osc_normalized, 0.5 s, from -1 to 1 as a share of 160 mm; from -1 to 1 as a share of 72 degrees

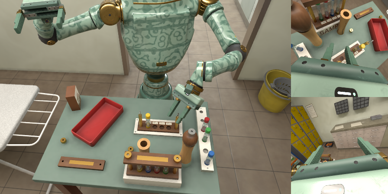R 414 -445 510, 99 -1 -13, -1 -100 -2, 110. L 569 -42 158, 37 -58 -73, -84 -54 0, 36. Base. Camera 1015 -212 808, -66 9 -75, 16 99 -3

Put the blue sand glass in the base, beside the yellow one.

[0.000, 0.000, 0.000, 0.000, 0.000, 0.000, -1.00, 0.445, 0.447, 0.000, 0.015, 0.014, 0.249, 0.33, 0.000, 0.000, 0.000]
